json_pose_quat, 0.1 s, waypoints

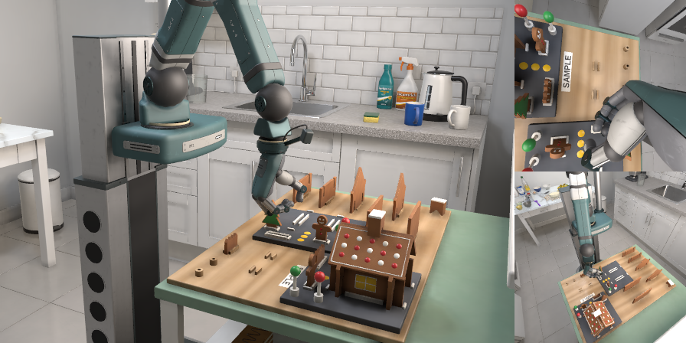R 478 -143 101, 38 47 -80, -49 -63 -60, 9, tips 15 11 113, 19 34 105, 5 36 103. Base. Camera 886 -1111 489, -43 86 -28, 89 45 2
{"arm": {"position": [0.478, -0.143, 0.101], "rotation": [0.300, -0.896, 0.308, -0.109], "gripper": 0.009, "thumb": [0.015, 0.011, 0.113], "index": [0.019, 0.034, 0.105], "middle": [0.005, 0.036, 0.103]}, "base": [0.000, 0.000, 0.000]}

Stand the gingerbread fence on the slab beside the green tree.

{"arm": {"position": [0.388, -0.192, 0.087], "rotation": [0.236, -0.703, 0.636, -0.213], "gripper": 0.010, "thumb": [0.015, 0.011, 0.114], "middle": [0.005, 0.036, 0.102]}}
